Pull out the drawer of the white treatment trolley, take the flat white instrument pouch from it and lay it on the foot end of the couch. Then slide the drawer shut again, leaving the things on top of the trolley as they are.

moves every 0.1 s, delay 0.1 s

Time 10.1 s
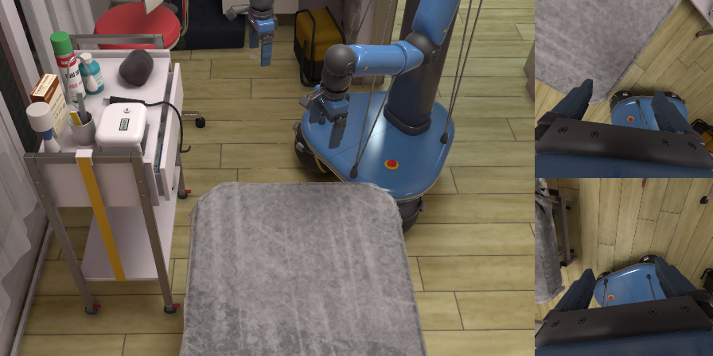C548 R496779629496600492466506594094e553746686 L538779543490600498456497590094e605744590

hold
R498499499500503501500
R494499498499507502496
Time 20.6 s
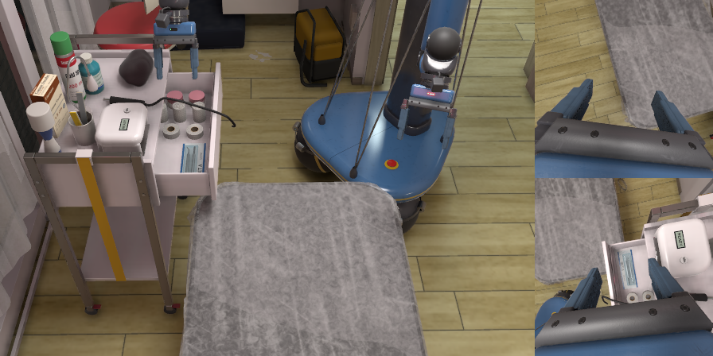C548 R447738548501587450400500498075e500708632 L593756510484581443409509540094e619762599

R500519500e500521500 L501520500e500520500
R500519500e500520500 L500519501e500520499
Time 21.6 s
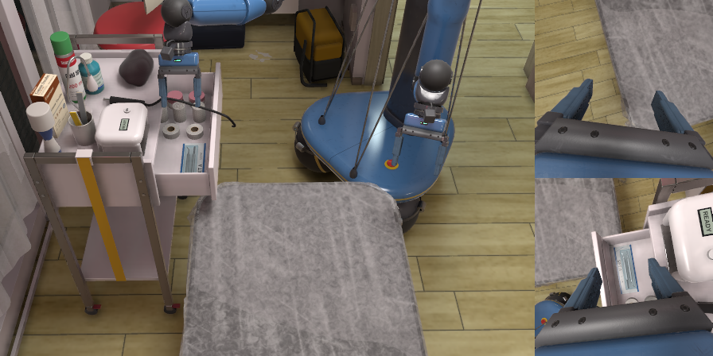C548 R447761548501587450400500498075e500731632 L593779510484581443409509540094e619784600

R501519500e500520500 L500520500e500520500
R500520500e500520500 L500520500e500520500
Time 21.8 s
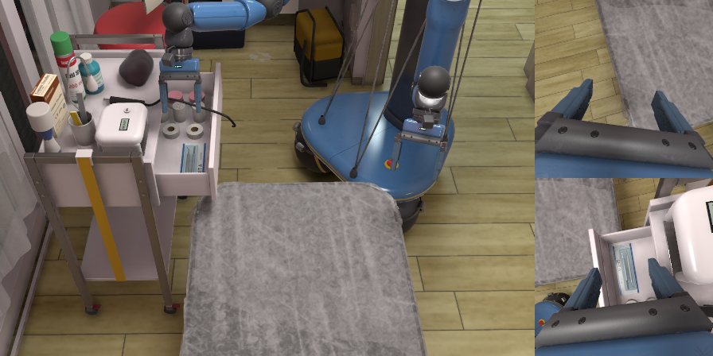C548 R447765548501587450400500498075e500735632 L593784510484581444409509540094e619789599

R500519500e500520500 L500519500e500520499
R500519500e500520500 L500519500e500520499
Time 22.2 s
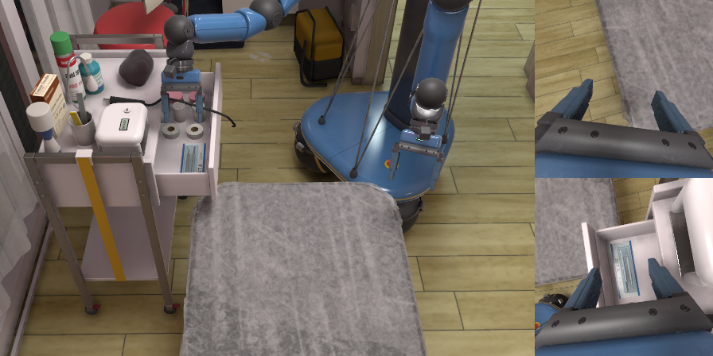C548 R447774548501587450400500498075e500744632 L593792510484581443409509540094e619798599

R500520500e500521500 L500520501e500520500
R500520500e500521500 L501520500e500521500
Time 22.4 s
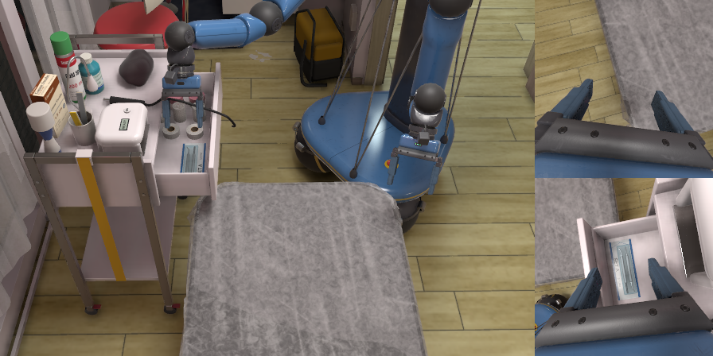C548 R447778548501587450400500498075e500748632 L593797510484581443409509540094e619802599

R500520500e500521500 L501520500e500521500
R500520500e500521500 L500521500e500521500
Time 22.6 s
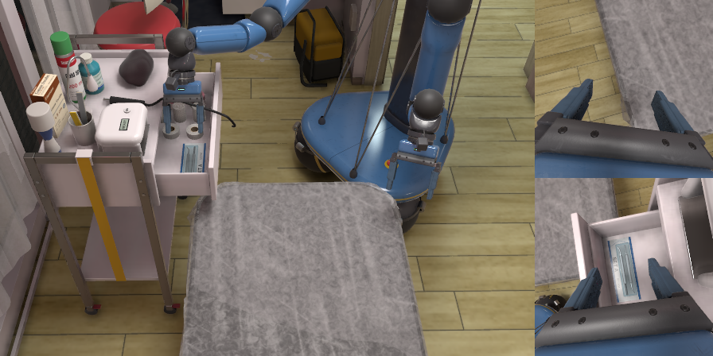C548 R447783548501587450400500498075e500753632 L593801510484581443409509540094e619807599

R500521500e500521501 L500521500e500521500
R500519500e500521500 L500519500e500520498
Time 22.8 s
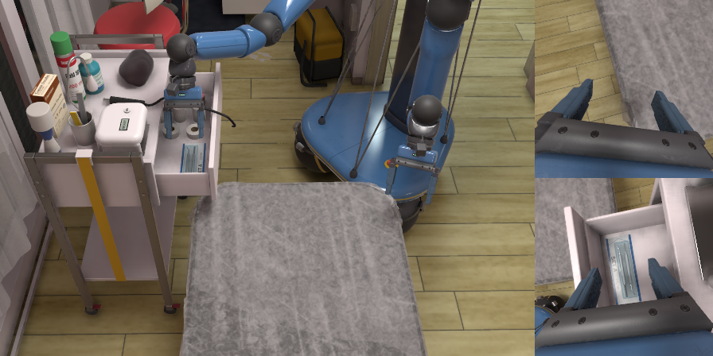C548 R447788548501587450400500498075e500758632 L593806510484581443409509540094e619812599

R500515500e499519500 L500515500e499520495
R500511500e499515500 L500511500e498517495
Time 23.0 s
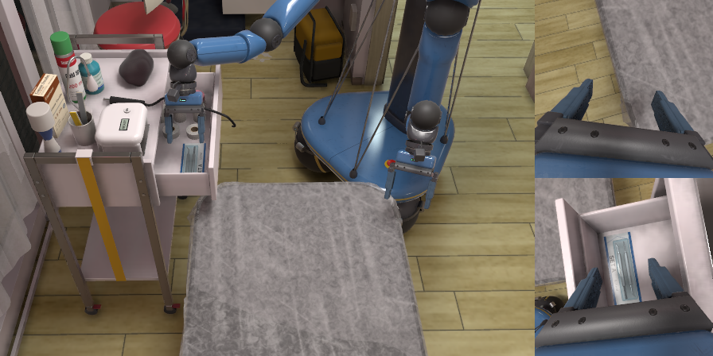C548 R447792548501587450400500498075e500762632 L593810510484581444409509540094e619816599

R501507500e500509500 L500507500e499510498
hold
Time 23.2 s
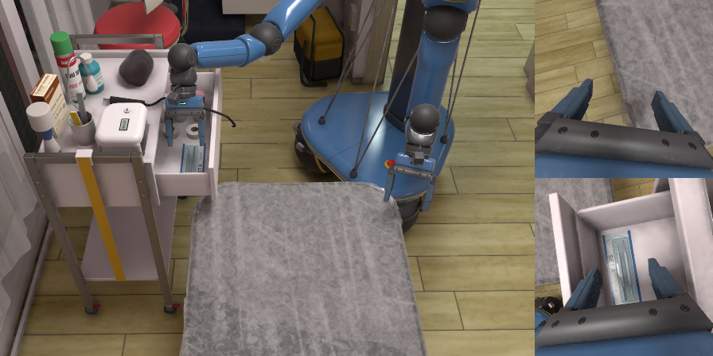C548 R447794548501587450400500498075e500766632 L593812510484581443409509540094e618820598

R500501501
hold
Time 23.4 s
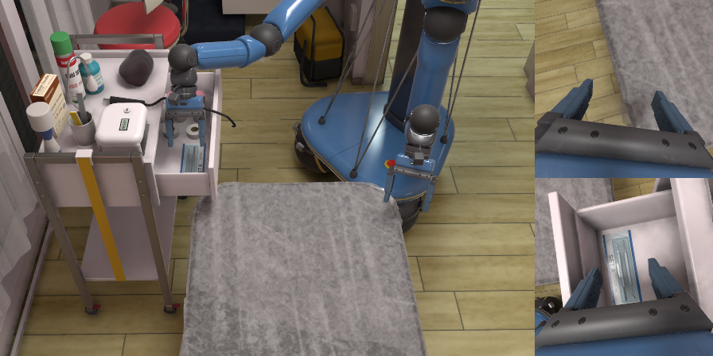C548 R447794548501587450400500498075e500767632 L593813510484581443409509540094e618821598

hold
hold
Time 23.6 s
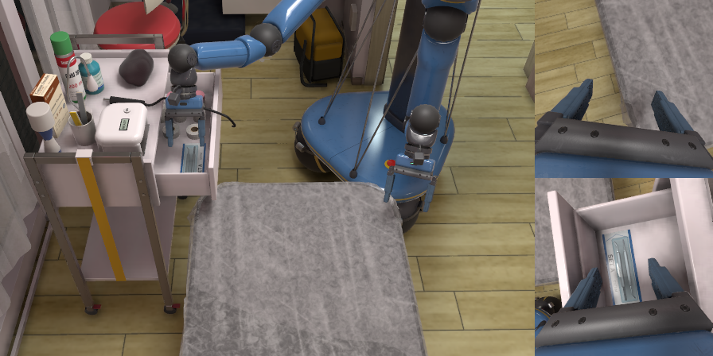C548 R447795548501587450400500498075e500767632 L593813510484581443409509540094e618821598

R501504499
R501508498501500500500
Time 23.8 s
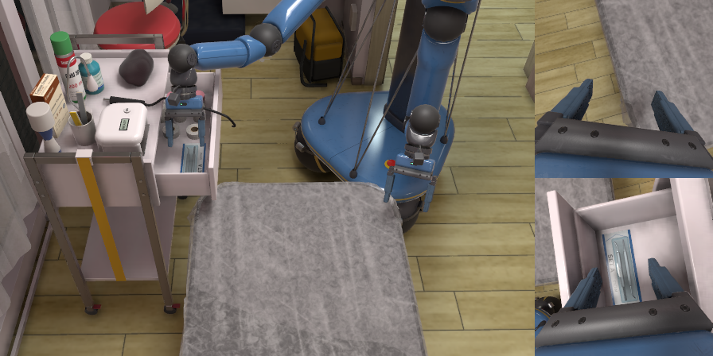C548 R447795548501587450400500498075e500767632 L593813510484581444409509540094e618821598

R500515496502500500500
R500520495503500500500
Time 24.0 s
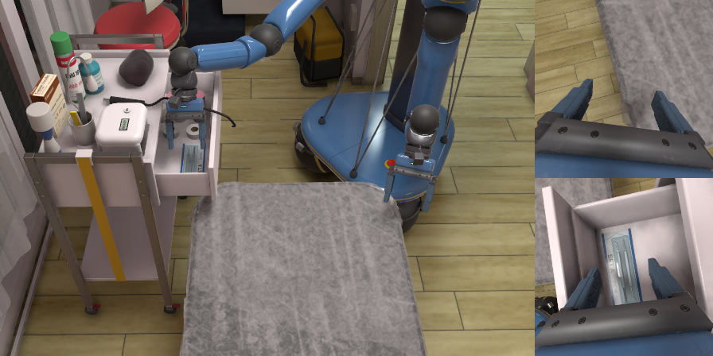C548 R447797548501587451400500498075e500767632 L593813510484581444409509540094e618821598

R501524496
R501523498502500500500
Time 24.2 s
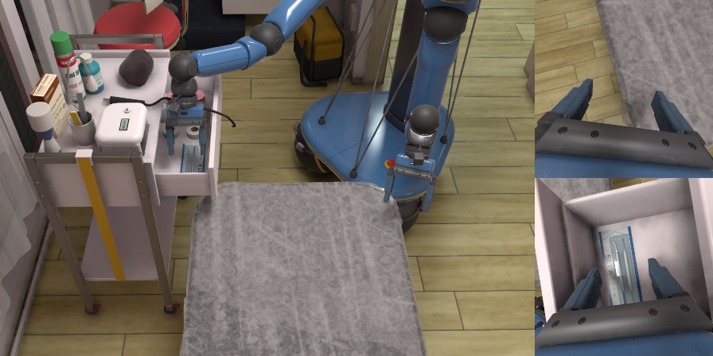C548 R447802546501588453400500498075e501765631 L593813510484581444409509540094e618821598

R500519499
R500514499
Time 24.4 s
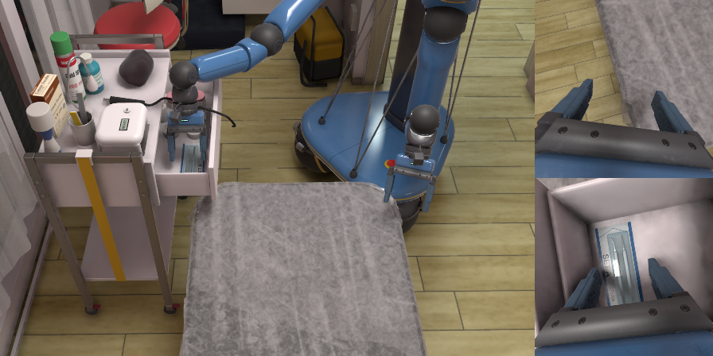C548 R447807546501589455400500498075e501765630 L593813510484581444409509540094e618821598

R500510500
R500507500
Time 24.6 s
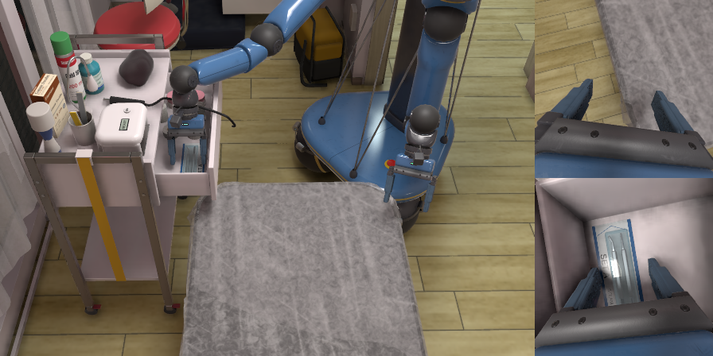C548 R447810546501589455400500498075e501765630 L593813510484581444409509540094e618821598

hold
hold
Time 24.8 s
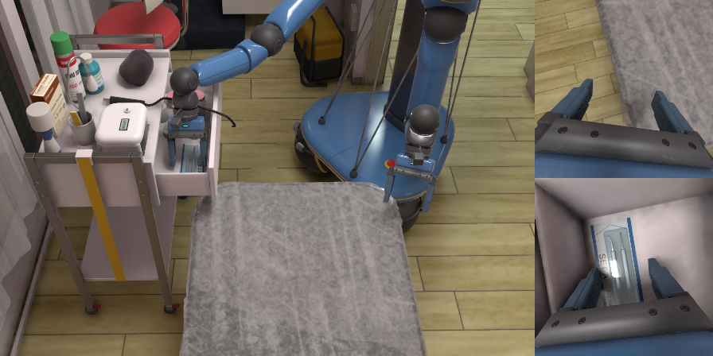C548 R447811546501589454400500498075e501766630 L593813510484581443409509540094e618821598

R500502501500500500460
R500502501500500500460
R500502500500500500460
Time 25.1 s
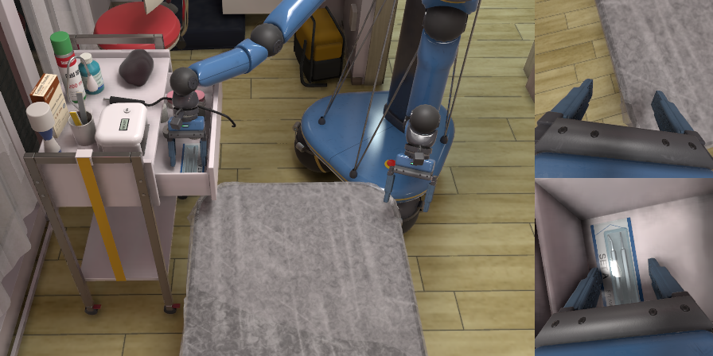C548 R447811546501589454400500498075e501766630 L593813510484581443409509540094e618821598

R500502500
hold
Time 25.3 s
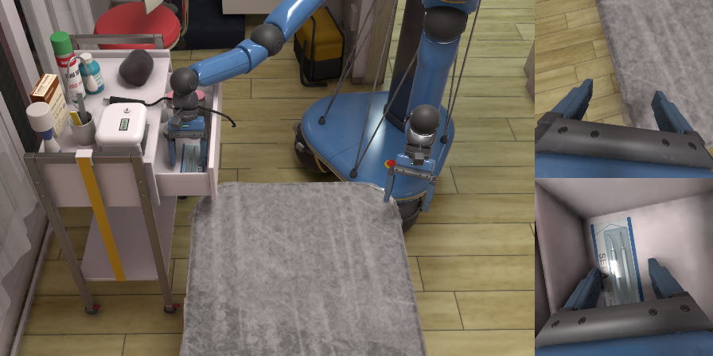C548 R447811546501589454400501498075e501766630 L593813510484581443409509540094e618821598

R500502500500500501460
R500502500500500501490
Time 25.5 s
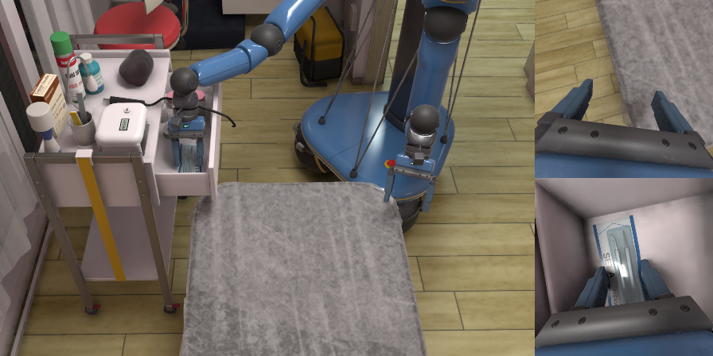C548 R447811546501589454400501498046e501766631 L593813510484581443409509540094e618821598

R500502500500500500490
R499502500500500500490
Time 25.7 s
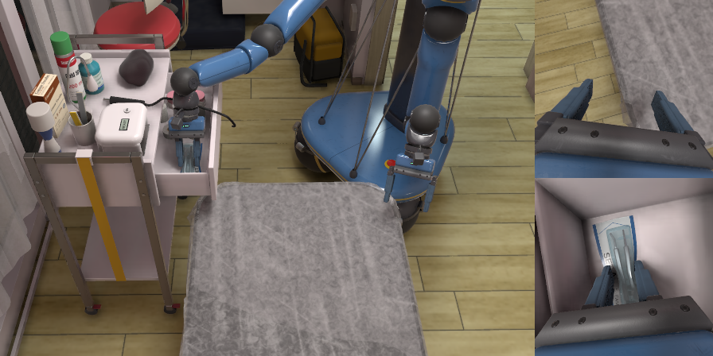C548 R447811546501589454400500498035e501767631 L593813510484581443409509540094e618821598

R499502500500500500490
R501502500501500500490
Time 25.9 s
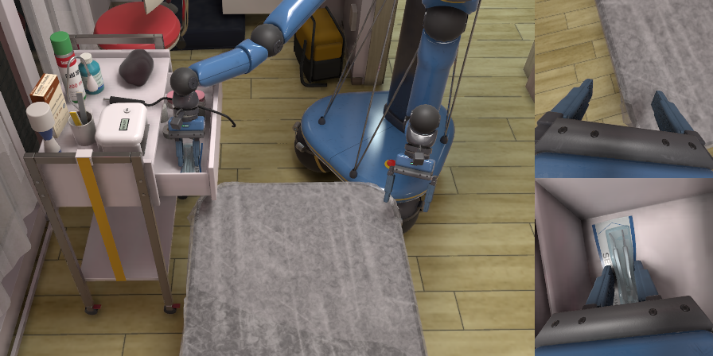C548 R447811546501589454400500498036e501766631 L593813510484581443409509540094e618821598

R501502500501500500490
R500502500500500500490
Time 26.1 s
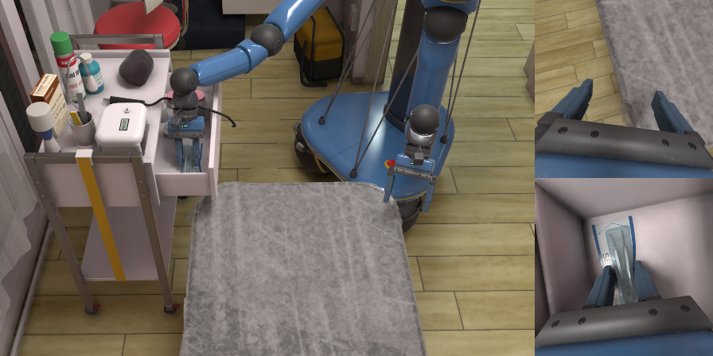C548 R447811546501589454400500498027e501766630 L593813510484581443409509540094e618821598

hold
hold
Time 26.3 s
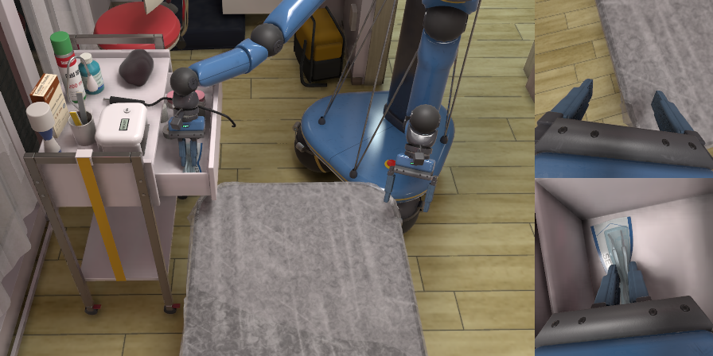C548 R447811546501589454400501498018e501766630 L593813510484581443409509540094e618821598

hold
hold
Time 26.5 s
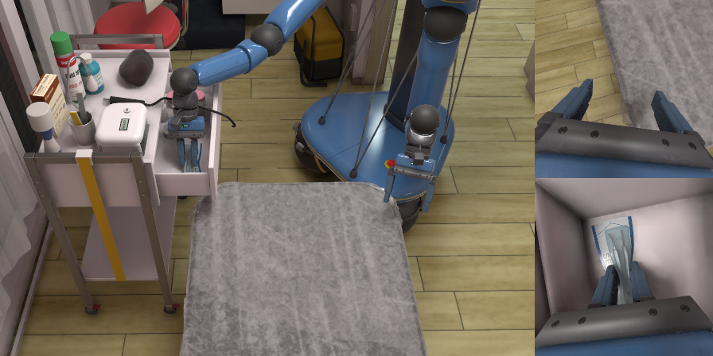C548 R447811546501589454400501498019e501766631 L593813510484581443409509540094e618821598

hold
R500497501500500500497
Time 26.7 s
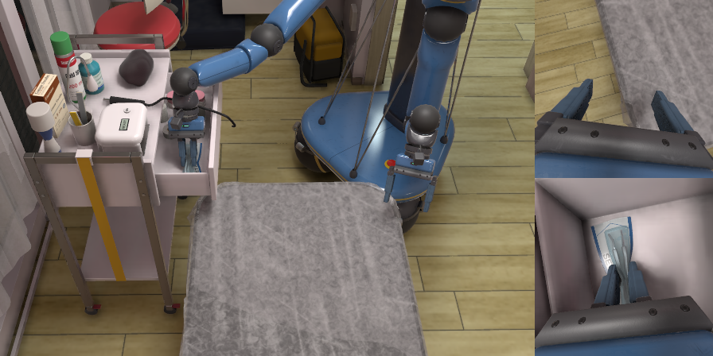C548 R447811546501589454400500498019e501766631 L593813510484581443409509540094e618821598

R500491501
R500481500500500501497
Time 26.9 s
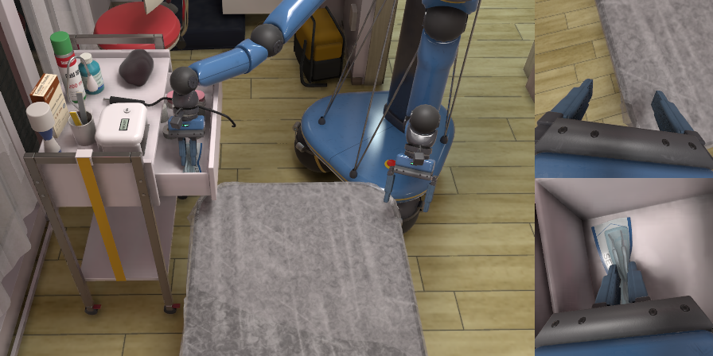C548 R447810546501589454400501498017e501766631 L593813510484581444409509540094e618821598

R500471499
R501462499500500500497
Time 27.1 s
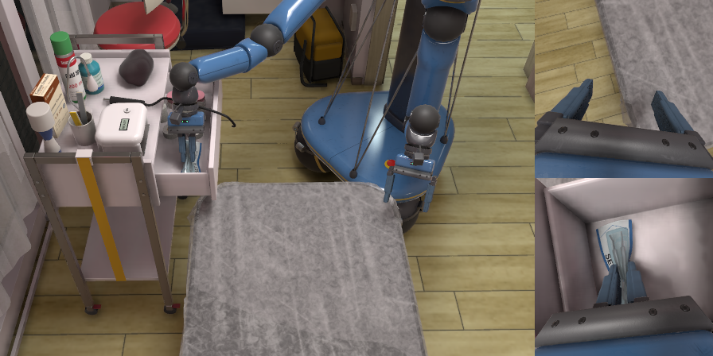C548 R447805546501589454400500498015e501766630 L593813510484581444409509540094e618821598

R502456500500500501500
R504453500500500505497
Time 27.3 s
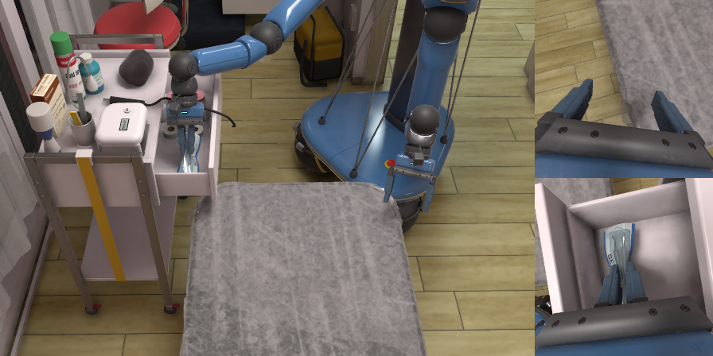C548 R447797546501589454400500498013e501764630 L593813510484581444409509540094e618821598

R507454500500500509500
R507460500500500510497
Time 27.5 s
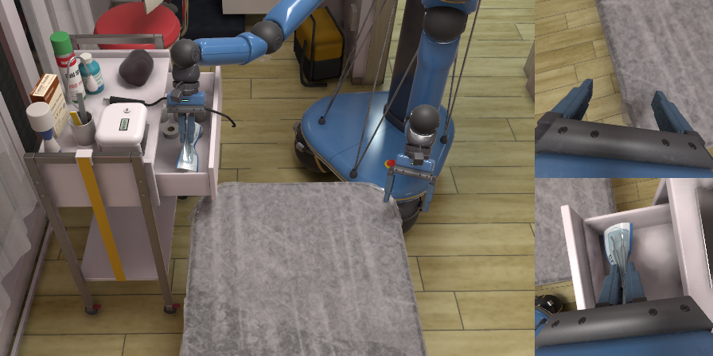C548 R448786546496589454400495498011e501762629 L593813510484581443409509540094e618821598

R506468501500500508500
R504478500500500505500
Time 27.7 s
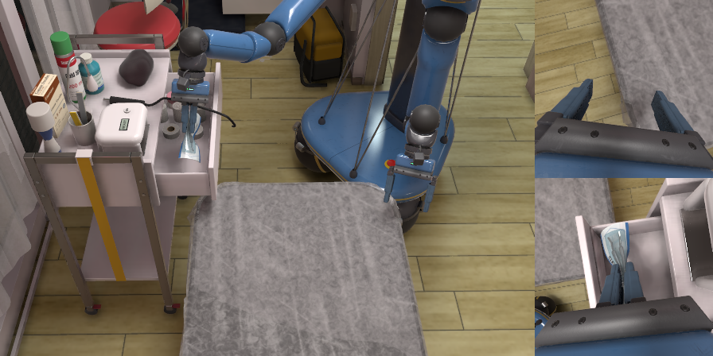C548 R450778546489588454401487498009e503762627 L593813510484581444409509540094e618821598

R502487500500500503500
R501494500
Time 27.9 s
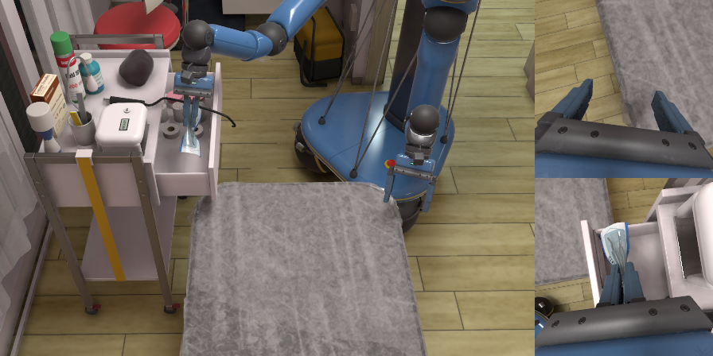C548 R451774546486588454401484499009e504762626 L593813510484581444409509540094e618821598

hold
hold
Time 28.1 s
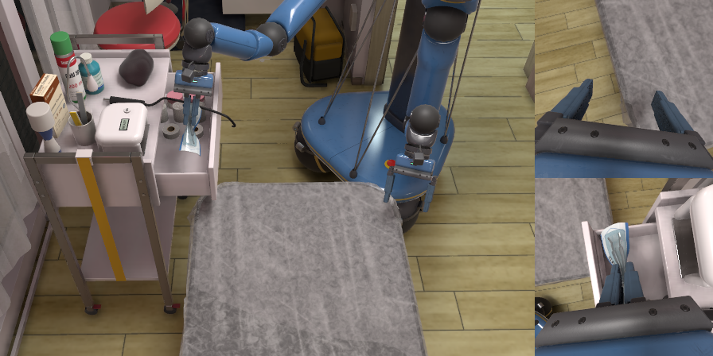C548 R451773546486588454401483499009e504762626 L593813510484581444409509540094e618821598

hold
R504499498
R509498494
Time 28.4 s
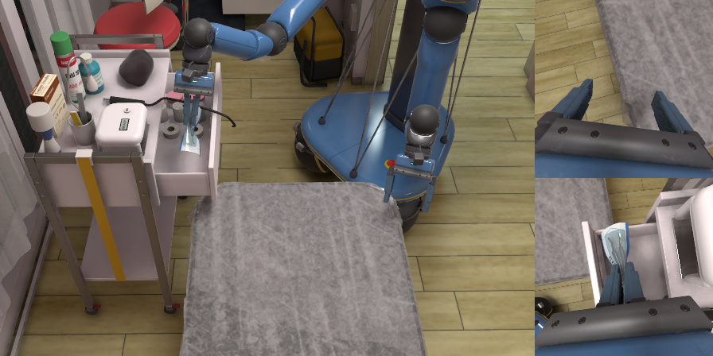C548 R451773546486588454401483499009e504762626 L593813510484581444409509540094e618821598

R517498488499499500500
R525497483498499500500
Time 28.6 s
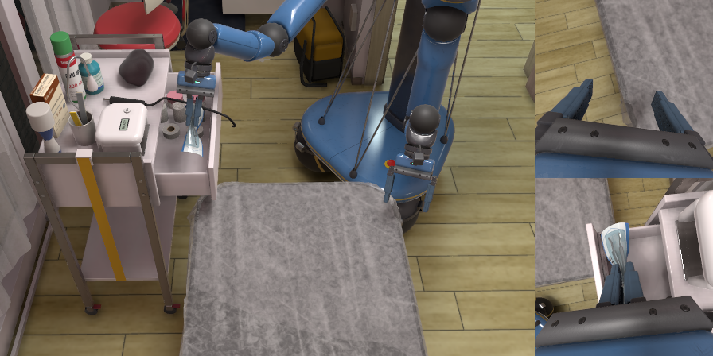C548 R454772544486587454401483498009e505762625 L593813510484581443409509540094e618821598

R533496478498500499500
R538496474497500499500
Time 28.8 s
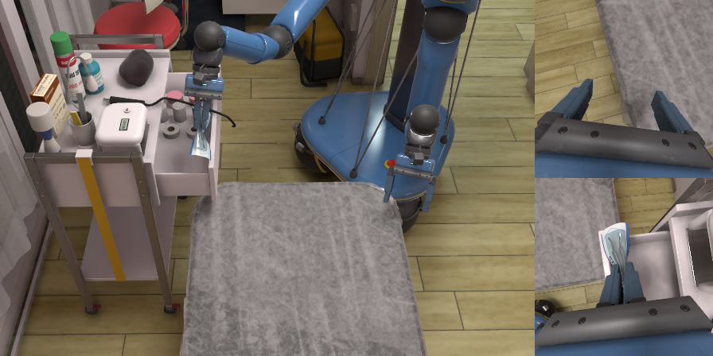C548 R460772540486587452401483498009e507763623 L593813510484581444409509540094e618821598

R541497473497499499500
R542500472497499499500
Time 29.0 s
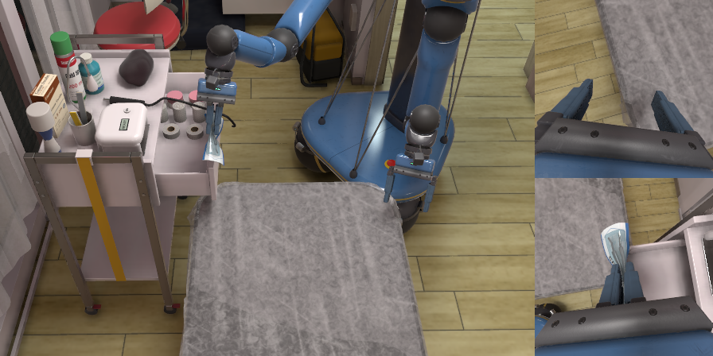C548 R469771534487586450401484498009e512763621 L593813510484581444409509540094e618821598

R542504472496500499500
R542509473496499498500
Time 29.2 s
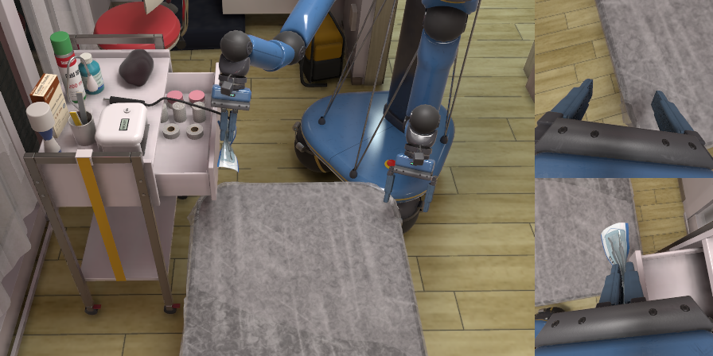C548 R478771528488585448401485498009e517764618 L593813510484581444409509540094e618821598

R540513474497498498500
R539519475497498498500
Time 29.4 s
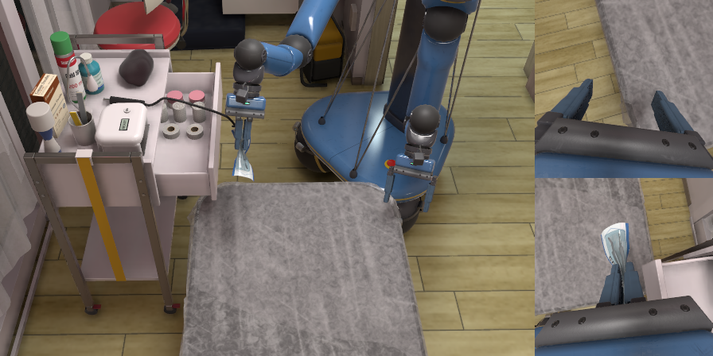C548 R487774522490583446401486498009e522766616 L593813510484581444409509540094e618821598

R538524477497497497500
R536527478497496496500
